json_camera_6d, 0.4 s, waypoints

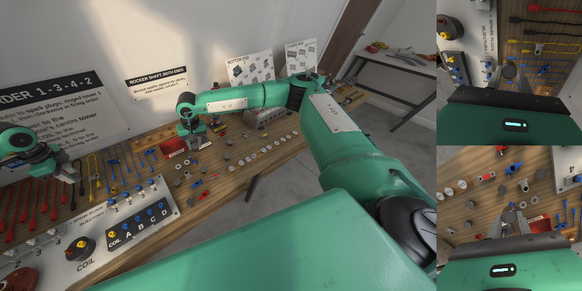R -106 -1 656, -1 65 76, -94 26 -23, 34. L -549 113 544, 0 65 76, -45 -68 58, 34. Base. Camera 1478, 0 -65 -76
{"right": {"position": [-0.106, -0.001, 0.656], "rotation": [0.346, 0.711, -0.612, -0.938, 0.257, -0.231], "gripper": 0.034}, "left": {"position": [-0.549, 0.113, 0.544], "rotation": [-0.892, 0.345, -0.292, -0.452, -0.677, 0.581], "gripper": 0.034}, "base": [0.000, 0.000, 0.000]}

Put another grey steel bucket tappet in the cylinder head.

{"right": {"position": [-0.107, -0.001, 0.656], "rotation": [0.345, 0.711, -0.613, -0.939, 0.257, -0.230], "gripper": 0.022}, "left": {"position": [-0.549, 0.113, 0.544], "rotation": [-0.892, 0.345, -0.293, -0.452, -0.677, 0.581], "gripper": 0.022}, "base": [0.002, -0.017, 0.006]}
